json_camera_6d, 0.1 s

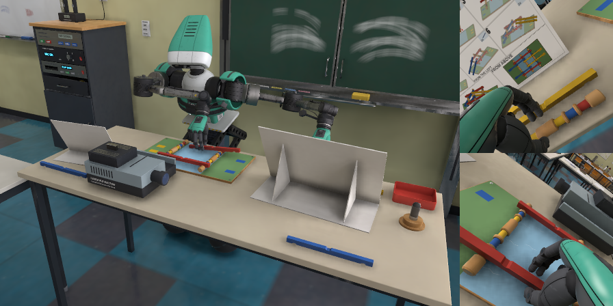R -123 -32 1707, 9 92 37, -39 38 -84, 24, tips 15 27 125, 24 65 126, 6 67 125, -10 40 66, -21 39 59. L 349 31 1573, -1 91 42, 43 -38 82, 31, tips 15 -24 124, 24 -70 125, 7 -70 125, -10 -40 66, -21 -39 60. Base. Camera 715, 2 -91 -42
{"right": {"position": [-0.123, -0.032, 1.707], "rotation": [0.917, 0.073, -0.393, -0.390, 0.377, -0.840], "gripper": 0.024, "thumb": [0.015, 0.027, 0.125], "index": [0.024, 0.065, 0.126], "middle": [0.006, 0.067, 0.125], "ring": [-0.010, 0.040, 0.066], "little": [-0.021, 0.039, 0.059]}, "left": {"position": [0.349, 0.031, 1.573], "rotation": [-0.905, -0.186, 0.382, 0.425, -0.376, 0.823], "gripper": 0.031, "thumb": [0.015, -0.024, 0.124], "index": [0.024, -0.070, 0.125], "middle": [0.007, -0.070, 0.125], "ring": [-0.010, -0.040, 0.066], "little": [-0.021, -0.039, 0.060]}, "base": [0.000, 0.000, 0.000]}

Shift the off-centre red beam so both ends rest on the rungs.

{"right": {"position": [-0.123, -0.032, 1.708], "rotation": [0.917, 0.073, -0.393, -0.390, 0.377, -0.840], "gripper": 0.014, "thumb": [0.015, 0.032, 0.125], "index": [0.024, 0.058, 0.126], "middle": [0.006, 0.062, 0.125], "ring": [-0.010, 0.040, 0.066], "little": [-0.021, 0.039, 0.060]}, "left": {"position": [0.347, 0.052, 1.581], "rotation": [-0.908, -0.183, 0.378, 0.420, -0.376, 0.826], "gripper": 0.032, "thumb": [0.015, -0.023, 0.124], "index": [0.024, -0.070, 0.125], "middle": [0.006, -0.070, 0.125], "ring": [-0.010, -0.040, 0.065], "little": [-0.021, -0.039, 0.060]}, "base": [0.000, 0.000, 0.000]}
